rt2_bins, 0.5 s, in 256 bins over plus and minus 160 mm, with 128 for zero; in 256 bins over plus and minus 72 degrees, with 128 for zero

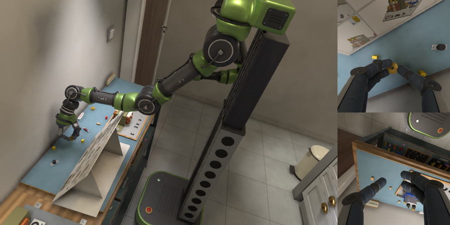R 289 -261 143, 34 0 -94, -38 91 -14, 29, tips 0 -24 145, 12 22 146, -12 22 147. L 619 297 85, -17 0 -99, 52 85 -9, 11, tips 0 15 143, 12 -11 145, -12 -15 147. Base. Camera 135 1051 1021, 6 -78 -62, -95 -24 21

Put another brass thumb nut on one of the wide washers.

0 128 128 128 128 128 128 196 128 128 128 128 128 128 128 128 128 72 53 159 127 127 76 254 128 128 128 128 128 128 128 128 128 128 128 128
